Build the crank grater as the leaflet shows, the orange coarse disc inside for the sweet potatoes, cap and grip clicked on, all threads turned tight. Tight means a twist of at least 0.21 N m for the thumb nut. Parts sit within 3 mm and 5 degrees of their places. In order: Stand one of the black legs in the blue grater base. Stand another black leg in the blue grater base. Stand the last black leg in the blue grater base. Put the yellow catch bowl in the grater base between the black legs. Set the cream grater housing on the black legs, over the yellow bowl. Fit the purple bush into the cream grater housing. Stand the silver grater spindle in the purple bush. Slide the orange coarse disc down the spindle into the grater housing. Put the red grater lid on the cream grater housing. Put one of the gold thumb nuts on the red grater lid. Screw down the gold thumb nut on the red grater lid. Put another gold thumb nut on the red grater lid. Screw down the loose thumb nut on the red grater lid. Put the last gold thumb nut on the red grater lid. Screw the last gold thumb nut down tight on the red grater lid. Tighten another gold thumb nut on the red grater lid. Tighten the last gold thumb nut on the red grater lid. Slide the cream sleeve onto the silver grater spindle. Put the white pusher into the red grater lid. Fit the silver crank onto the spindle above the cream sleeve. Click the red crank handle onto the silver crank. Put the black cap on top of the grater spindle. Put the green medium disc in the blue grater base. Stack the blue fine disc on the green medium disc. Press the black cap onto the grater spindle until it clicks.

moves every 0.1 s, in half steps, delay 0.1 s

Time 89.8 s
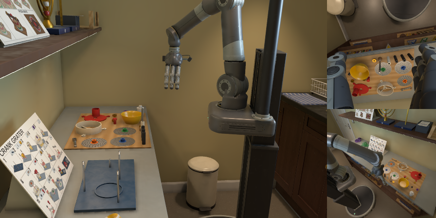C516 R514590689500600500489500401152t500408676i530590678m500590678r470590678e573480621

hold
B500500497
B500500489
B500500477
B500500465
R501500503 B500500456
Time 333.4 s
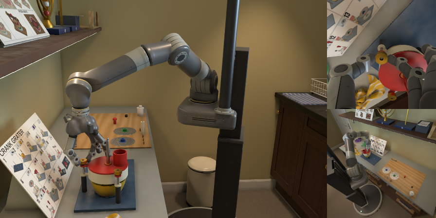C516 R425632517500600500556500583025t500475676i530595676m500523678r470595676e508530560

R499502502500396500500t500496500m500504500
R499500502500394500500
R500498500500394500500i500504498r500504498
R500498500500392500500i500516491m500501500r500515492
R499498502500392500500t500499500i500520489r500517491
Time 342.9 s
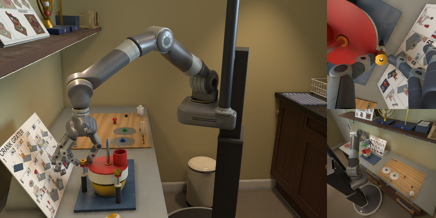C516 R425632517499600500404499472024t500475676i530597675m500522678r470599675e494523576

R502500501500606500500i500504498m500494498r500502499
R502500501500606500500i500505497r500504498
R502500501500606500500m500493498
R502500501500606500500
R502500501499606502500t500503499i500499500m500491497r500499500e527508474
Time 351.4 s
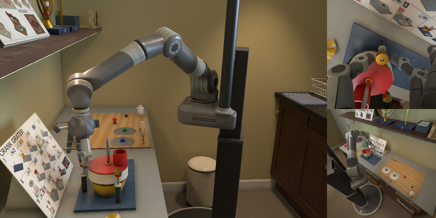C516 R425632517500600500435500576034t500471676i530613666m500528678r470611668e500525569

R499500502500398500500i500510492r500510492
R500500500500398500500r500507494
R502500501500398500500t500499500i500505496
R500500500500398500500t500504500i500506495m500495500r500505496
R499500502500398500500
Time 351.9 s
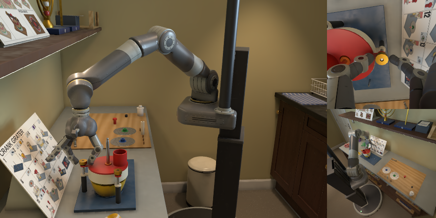C516 R425632517500600500401500486033t500471675i530622660m500527678r470623658e495523575

R499500502500418500500
R500500500500458500500t500505499i500500499m500492498r500499501
R502500501500508500500t500511496i500496504m500481493r500495504
R502502501500558500500t500516494i500493506m500474489r500491507
R502500501500588500500t500513495i500492506m500478491r500493506e522504476
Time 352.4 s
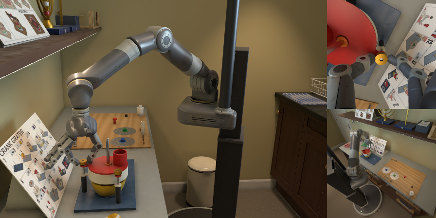C516 R425632517499600500405499468023t500476675i530621660m500522677r470620661e493523577

R502500501500598500500t500512496i500492506m500479492r500492506
R502500501500598500500i500492506r500492506
R502500501500598500500t500511497i500492505m500480493r500492506
R502500501500598500500i500492505r500492505
R502500501500596500500i500492505m500481493
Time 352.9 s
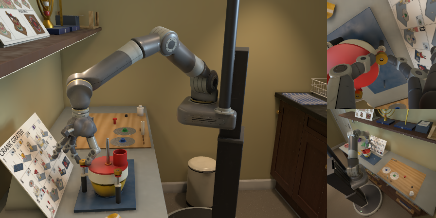C516 R425632517500600500419500558023t500476675i530608670m500522677r470609670e499525570

R500500500500576500500t500510497i500492505m500482494r500497502
R500500500499538502500t500509497i500492504m500484494r500495502
R501498498499510502500t500508498m500485495r500496502
Rt500507498i500496502m500486496
Ri500496501m500487496r500496502
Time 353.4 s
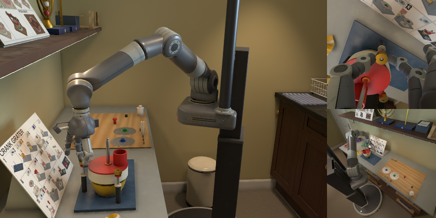C516 R425632517499600500444500583023t500476675i530598675m500522678r470601673e501525568

Rt500513495i500501500m500478491r500498501
R500500500t500521491i500503499m500465483r500499500
Rt500524489i500502499m500460479r500498500
Rt500525489i500498500m500459479r500497501
R500498500500516500500i500497501r500497501
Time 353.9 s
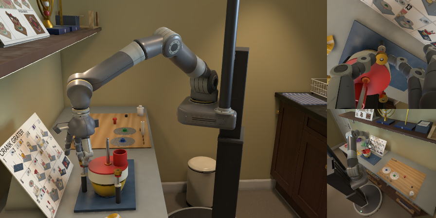C516 R425632517499600500444499583021t500477675i530597675m500521677r470597675e501525568

R502498501500548500500i500498501m500460479r500498501
R502498501498572499500r500498501
R501498498498580499500
R501498498500564500500
R503498499500532500500
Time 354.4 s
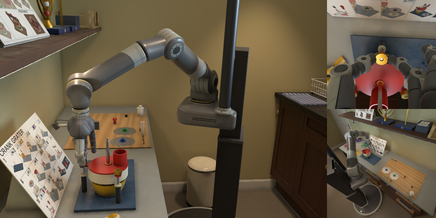C516 R425632517500600500499500600021t500477675i530595676m500521677r470595676e504527564

Ri500499500m500461480
R500498500
hold
R500498500500520500500
R500498500500564500500
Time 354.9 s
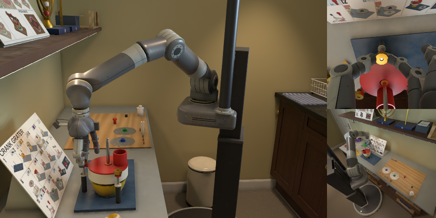C516 R425632517500600500509500600021t500477675i530594676m500521677r470595676e505528564

R500498500500576500500
R500498500499542502500t500524490m500462481
hold
hold
R500498500498532499500
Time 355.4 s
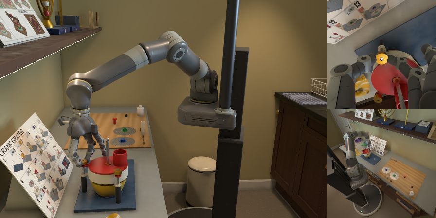C516 R425632517499600501542500591021t500477675i530594676m500521677r470595676e507529562

R500498500498558499500
R500498500500540500500
R500498500500514500500
hold
hold
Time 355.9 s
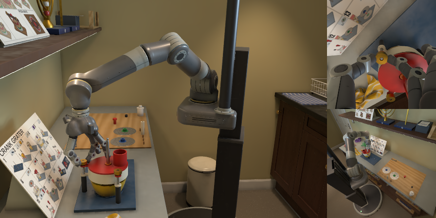C516 R425632517500600500564500576021t500477675i530594676m500521677r470595676e508530560

hold
hold
hold
hold
Rt500512496m500480493
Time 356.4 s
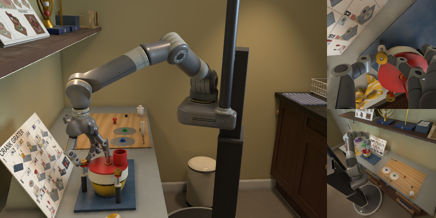C516 R425632517500600500564500577021t500477675i530594676m500521677r470595676e508530560

Rt500499500m500499500
Rt500499500m500501500
Rt500498500m500502500
Rt500497500m500503500
Rt500495500i500509496m500504500r500509496
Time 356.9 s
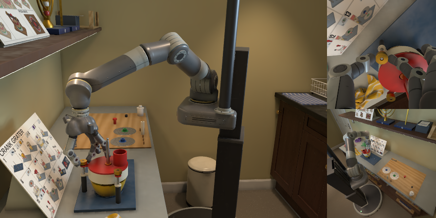C516 R425632517500600500565500576028t500474675i530594676m500525678r470595676e508530560

Rt500495500i500516491m500504499r500516491
Ri500517491m500503500r500517490
Ri500516490r500516489
R502500501i500513491r500513491
Ri500510492r500510493
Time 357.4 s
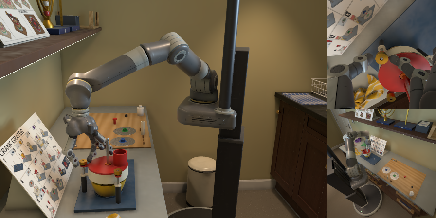C516 R425632517500600500565500576036t500469675i530617663m500529678r470618663e508530560

Ri500507494r500507495
hold
hold
R499480502r500502498
R501462503500498500500
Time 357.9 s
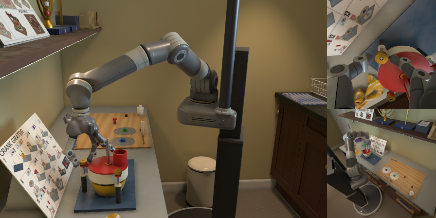C516 R425630517500600500565500576037t500469675i530624657m500529678r470623659e508529560

R502456507500488500500
R503460514500476500500
R504472523500464500500
R509482527500454500500e508470518
R512486530500446500500
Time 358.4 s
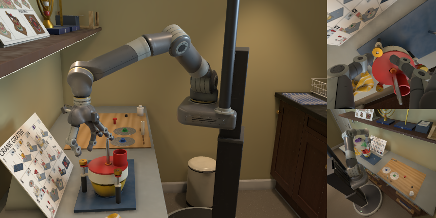C516 R426621522499600500542501591037t500469675i530624657m500529678r470623659e510521565

R514486531501442498500
R514486533501442498500
R512486530500444500500
R516486527502442501500
R518488526502442501500
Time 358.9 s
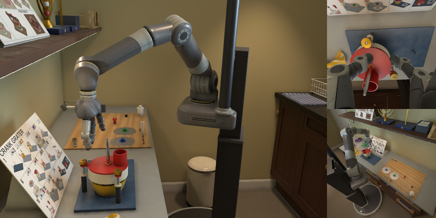C516 R430618530499600500487500599037t500469675i530624657m500529678r470623659e511511573

R519490524501444498500
R520492522501444498500
R520492520500442500500
R521494518500442500500
R521496518500444500500
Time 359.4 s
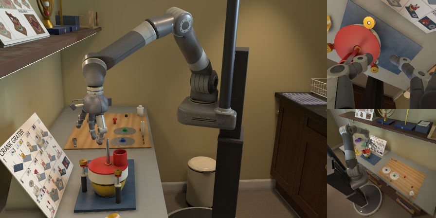C516 R436616536499600500436500576037t500469675i530624657m500529678r470623659e513504582

R522498516500444500500
R524498515501442498500
R522498515503442499500
R524500511500444500500
R526502510500444500500
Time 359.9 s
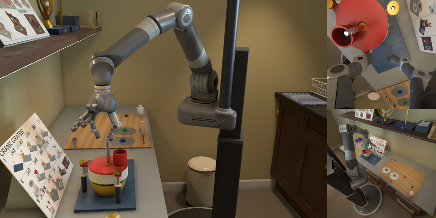C516 R442615540499600500405500530037t500469675i530624657m500529678r470623659e514498589

R528502510500442500500
R526502510500442500500
R527504508501442498500
R528504506503444499500
R528506504502446501500
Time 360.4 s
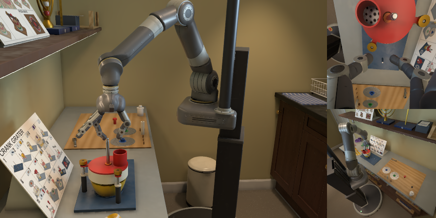C516 R450616542500600500403500474037t500469675i530624657m500529678r470623659e515495595

R529508502500446500500
R525516503500454500500e505496504
R518526502500466500500
R511534500501480498500
R504536501
